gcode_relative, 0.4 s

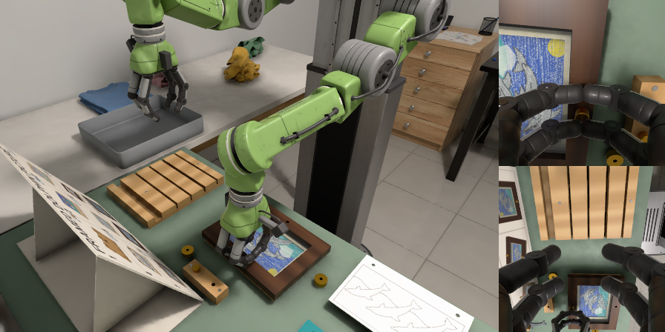R 478 -145 261, -1 0 -100, -100 1 1, 38, tips 18 -27 146, 18 27 146, -18 27 146, -18 -27 147. L 518 148 51, 0 0 -100, 100 0 0, 0, tips 19 7 130, 18 -5 131, -18 -6 131, -18 6 131. Base. Camera 866 480 610, -60 -56 -58, -68 73 0

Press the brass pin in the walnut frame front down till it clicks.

T2 G91 G1 X0.4 Y-0.4 Z-11.1
T2 M100 (index) 0.0 1.2 0.2
